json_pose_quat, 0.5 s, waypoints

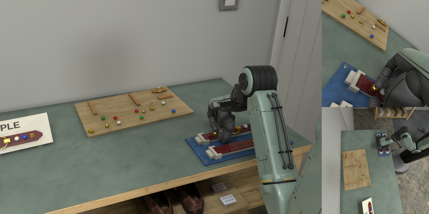R 473 -192 878, 1 0 -100, 91 -41 1, 7, tips 22 37 129, 24 74 129, 8 52 89, -13 48 79. Base. Camera -10 431 1393, 68 -56 -48, -64 -77 -1
{"arm": {"position": [0.473, -0.192, 0.878], "rotation": [0.004, 0.839, 0.545, 0.003], "gripper": 0.007, "thumb": [0.022, 0.037, 0.129], "index": [0.024, 0.074, 0.129], "middle": [0.008, 0.052, 0.089], "ring": [-0.013, 0.048, 0.079]}, "base": [0.000, 0.000, 0.000]}

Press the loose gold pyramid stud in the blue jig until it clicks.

{"arm": {"position": [0.473, -0.191, 0.872], "rotation": [0.001, 0.839, 0.545, 0.000], "gripper": 0.009, "index": [0.023, 0.077, 0.132], "ring": [-0.013, 0.048, 0.080]}}
